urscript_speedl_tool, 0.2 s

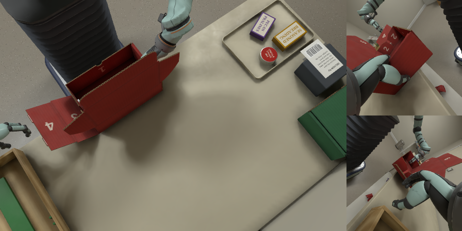R -433 865 188, 19 98 -4, 78 -12 61, 47, tips 13 11 105, 17 71 106, 4 71 105. L -70 947 438, -1 99 -12, 81 8 59, 4, tips 12 -38 103, 17 -54 104, 4 -55 105. Base. Camera 966, 1 96 29, 100 -1 0

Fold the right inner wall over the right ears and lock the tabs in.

speedl(in_tool([-0.047, 0.051, 0.082, -0.36, 0.00, 0.01]), a=5) # right
rq_move(105) # right
set_thumb([0.001, -0.013, 0.000]) # right
set_index([0.000, 0.006, 0.002]) # right
set_middle([0.000, 0.000, 0.000]) # right
speedl(in_tool([0.000, 0.000, 0.000, 0.00, 0.00, 0.00]), a=5) # left
rq_move(254) # left
set_thumb([0.000, 0.000, 0.000]) # left
set_index([0.000, 0.000, 0.000]) # left
set_middle([0.000, 0.000, 0.000]) # left
set_base([0.000, 0.000, 0.00])
